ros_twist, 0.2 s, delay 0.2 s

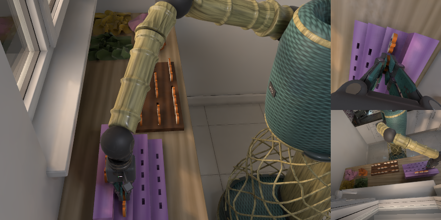R 734 287 125, 0 -1 -100, 100 -3 0, 7. Camera 669 877 1026, -7 -72 -69, -100 9 1

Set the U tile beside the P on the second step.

twist: {linear: {x: 0.003, y: 0.000, z: -0.008}, angular: {x: 0.00, y: 0.00, z: 0.00}}
gripper: {position: 0.000}
